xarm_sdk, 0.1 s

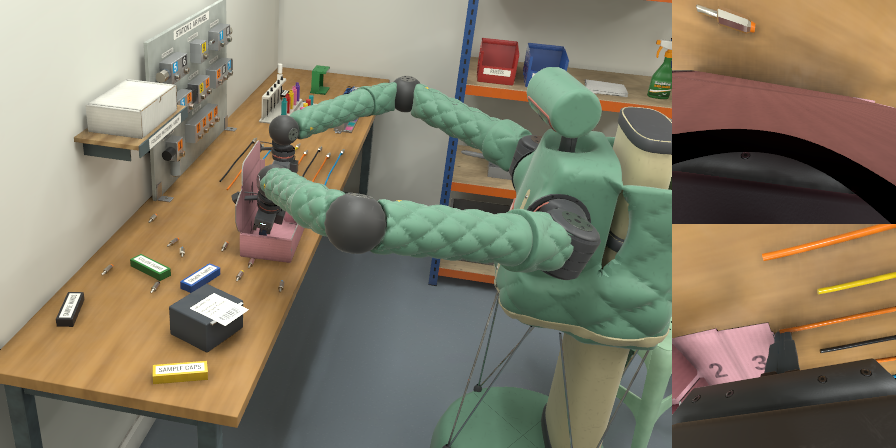R 807 -250 14, 0 0 -100, -2 -100 0, 0. L 808 20 16, 19 -31 -93, -6 -95 30, 0. Base. Camera 460 1754 990, 8 -88 -46, -99 -12 6
right.set_servo_cartesian([807.0, -250.2, 13.7, 179.9, -0.3, -1.3])
right.set_gripper_position(0)
left.set_servo_cartesian([808.2, 20.3, 16.5, 162.1, -11.4, -0.1])
left.set_gripper_position(0)
base.move(0.0, 0.0, 0.0)

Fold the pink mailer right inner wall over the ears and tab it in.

right.set_servo_cartesian([807.3, -245.6, 10.8, 180.2, -0.2, -1.3])
left.set_servo_cartesian([809.2, 18.8, 7.1, 161.9, -11.8, 0.0])
base.move(0.1, 0.1, 0.0)
